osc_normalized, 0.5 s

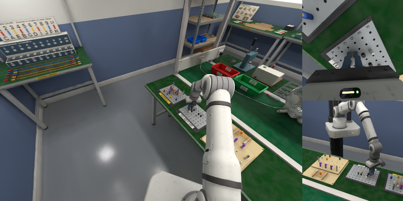R 721 76 784, -1 -1 -100, 32 -95 0, 11. Base. Camera 0 175 1551, 66 22 -72, 31 -95 0

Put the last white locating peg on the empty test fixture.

[0.001, 0.001, 0.008, 0.000, 0.000, 0.000, 0.53, 0.000, 0.000, 0.000]
